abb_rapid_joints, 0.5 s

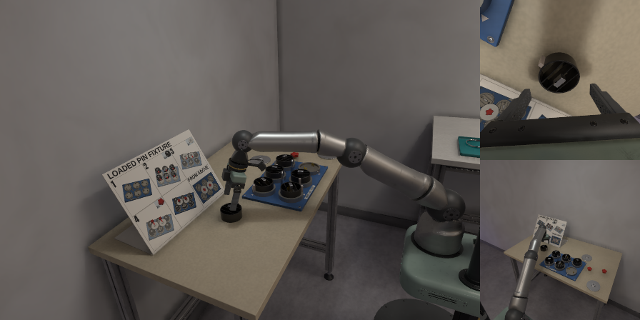R joints -20 52 10 35 -2 77 -17, 714 309 76, 22 20 -96, -67 74 0, 100. Torso joints 356. Base. Camera 162 1132 699, 47 -77 -43, -87 -48 -8
MoveAbsJ [-19.9,51.8,9.5,35.3,-2.4,76.8,-17.1], vmax, fine, tool0;
g_MoveTo 99.7;
Set_torso [355.6];
Set_base [0.0,0.0,0.0];

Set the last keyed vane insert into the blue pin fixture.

MoveAbsJ [-19.2,50.7,9.6,44.1,-2.3,69.2,-17.3], vmax, fine, tool0;
